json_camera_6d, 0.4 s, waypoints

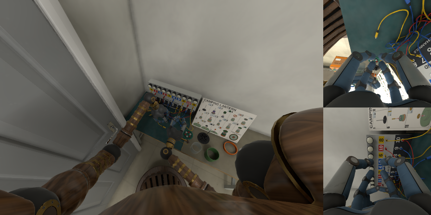R 153 101 872, 43 -73 53, -64 17 75, 35, tips 0 -27 179, 27 0 179, 0 28 179, -27 0 179. L 26 108 947, 39 62 68, -47 -51 72, 19, tips 0 20 179, 19 0 179, 0 -20 179, -20 0 179. Base. Head -10 54. Camera 983, 0 -58 -81
{"right": {"position": [0.153, 0.101, 0.872], "rotation": [0.639, 0.660, 0.395, -0.637, 0.165, 0.753], "gripper": 0.035, "thumb": [0.000, -0.027, 0.179], "index": [0.027, 0.000, 0.179], "middle": [0.000, 0.028, 0.179], "ring": [-0.027, 0.000, 0.179]}, "left": {"position": [0.026, 0.108, 0.947], "rotation": [-0.792, 0.604, -0.092, -0.470, -0.505, 0.724], "gripper": 0.019, "thumb": [0.000, 0.020, 0.179], "index": [0.019, 0.000, 0.179], "middle": [0.000, -0.020, 0.179], "ring": [-0.020, 0.000, 0.179]}, "base": [0.000, 0.000, 0.000], "head": [-0.183, 0.948]}

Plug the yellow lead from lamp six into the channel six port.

{"right": {"position": [0.153, 0.100, 0.872], "rotation": [0.640, 0.658, 0.397, -0.636, 0.163, 0.755], "gripper": 0.035, "thumb": [0.000, -0.027, 0.179], "index": [0.027, 0.000, 0.179], "middle": [0.000, 0.028, 0.179], "ring": [-0.027, 0.000, 0.179]}, "left": {"position": [0.038, 0.189, 1.043], "rotation": [-0.907, 0.419, 0.032, -0.254, -0.605, 0.754], "gripper": 0.019, "thumb": [0.000, 0.020, 0.178], "index": [0.020, 0.001, 0.179], "middle": [0.000, -0.019, 0.179], "ring": [-0.019, 0.000, 0.179]}, "base": [0.000, 0.000, 0.000], "head": [-0.182, 0.947]}
